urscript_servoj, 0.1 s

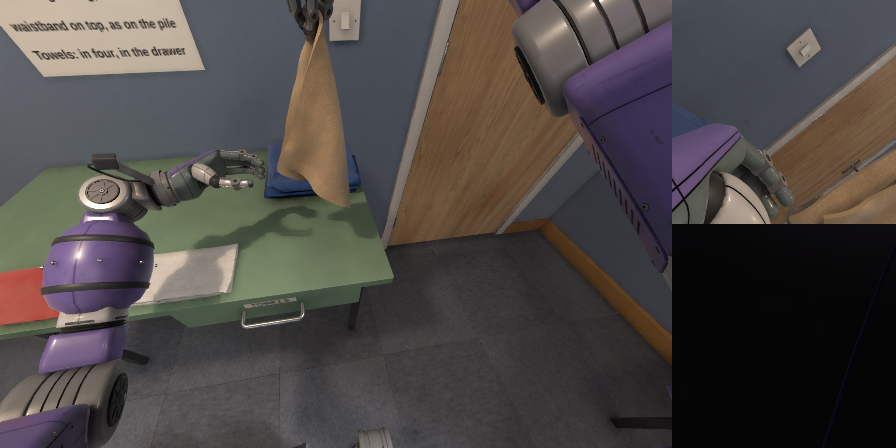R joints 133 15 -52 44 116 -107 -80, 564 -38 1202, 18 28 -94, -57 81 13, 0, tips 16 38 126, 19 52 126, 4 49 126, -12 47 122. L joints 59 22 -3 88 99 -71 26, 557 93 987, -28 -96 -8, -96 29 0, 40, tips 15 -20 124, 21 -74 125, 4 -74 125, -13 -75 121. Torso joints 369. Base. Head -9 49. Camera 182 -12 1245, 65 -10 -75, -15 -99 0
servoj([2.3224, 0.2536, -0.9040, 0.7647, 2.0266, -1.8745, -1.4041]) # right
rq_move(255) # right
set_thumb([0.016, 0.038, 0.126]) # right
set_index([0.019, 0.052, 0.126]) # right
set_middle([0.004, 0.049, 0.126]) # right
set_ring([-0.012, 0.047, 0.122]) # right
servoj([1.0324, 0.3859, -0.0509, 1.5354, 1.7345, -1.2467, 0.4461]) # left
rq_move(150) # left
set_thumb([0.015, -0.020, 0.124]) # left
set_index([0.021, -0.074, 0.125]) # left
set_middle([0.004, -0.074, 0.125]) # left
set_ring([-0.013, -0.075, 0.121]) # left
set_torso([0.369])
set_base([0.000, 0.000, 0.0000])
set_head([-0.1516, 0.8507])

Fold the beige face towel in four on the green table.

set_thumb([0.017, 0.062, 0.117]) # right
set_index([0.019, 0.039, 0.121]) # right
set_middle([0.005, 0.043, 0.123]) # right
servoj([0.9688, 0.3796, -0.0470, 1.6082, 1.7107, -1.2062, 0.4630]) # left
rq_move(148) # left
set_ring([-0.013, -0.076, 0.121]) # left
